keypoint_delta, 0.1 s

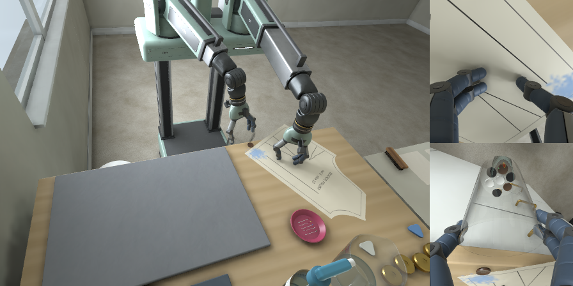R 176 701 739, 24 96 -15, 74 -8 66, 91, tips 0 -55 146, 12 53 147, -12 53 147. L 327 662 590, 0 100 0, -99 0 15, 41, tips 0 29 145, 12 -29 146, -12 -28 146. Camera 679, 7 72 69, 100 -9 0

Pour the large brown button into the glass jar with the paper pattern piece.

R488499490510498510487501490t500532497i500471498m500471498 L499502501496499501505499500t500502500i500500501m500498500
